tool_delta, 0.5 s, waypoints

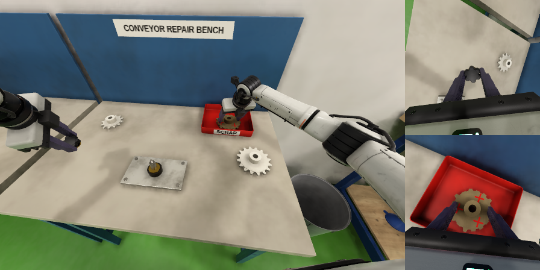R 133 464 576, -8 89 46, 99 1 17, 84. L -424 350 320, -17 91 39, -28 -42 86, 40. Base. Head -9 45. Camera 496, 0 71 71, 100 0 0

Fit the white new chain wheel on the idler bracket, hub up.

R502504424500498501500 L500500500500500500490
